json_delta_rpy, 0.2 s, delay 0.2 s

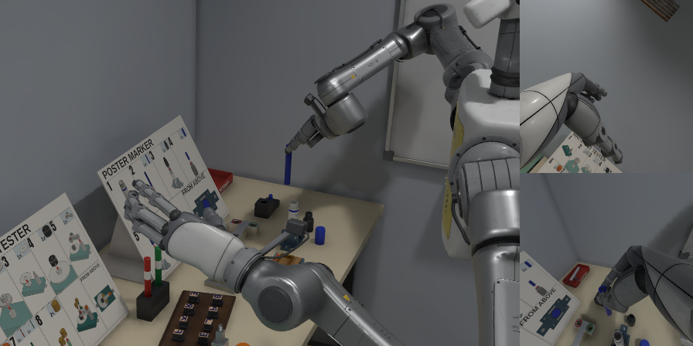R 507 -488 249, 67 -2 -75, -3 -100 0, 3, tips 16 36 134, 17 61 135, 7 49 68, -12 47 60. L 529 415 512, 56 -83 3, -76 -53 -38, 104, tips 9 10 133, 25 -112 135, 7 -113 135, -11 -113 131. Base. Camera 189 1508 1069, 18 -90 -41, -98 -21 4

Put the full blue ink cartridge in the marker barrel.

{"right": {"position": {"x": -4.3, "y": 6.1, "z": -6.1}, "rotation": {"roll": 0.0, "pitch": 0.0, "yaw": -0.2}, "grip": 0.00}, "left": {"position": {"x": 0.2, "y": 0.4, "z": -0.2}}}
